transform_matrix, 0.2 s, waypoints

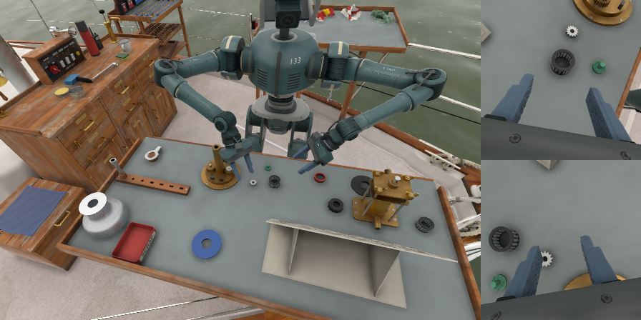R 496 -53 999, 32 38 -87, 77 -64 0, 47. L 415 138 1011, 23 -64 -73, -94 -34 0, 65. Base. Camera 1048 118 1724, -63 -21 -75, -26 96 -5
right matrix: 0.558 0.767 0.317 0.496 0.668 -0.642 0.376 -0.053 0.492 0.002 -0.871 0.999; gripper: 0.047
left matrix: 0.251 -0.941 0.227 0.415 -0.690 -0.338 -0.640 0.138 0.679 0.004 -0.734 1.011; gripper: 0.065
base: 0.000 0.000 0.000

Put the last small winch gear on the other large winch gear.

right matrix: 0.558 0.767 0.317 0.472 0.667 -0.642 0.379 -0.039 0.494 0.000 -0.869 0.959
left matrix: 0.254 -0.940 0.227 0.413 -0.699 -0.340 -0.629 0.169 0.668 0.001 -0.744 1.013
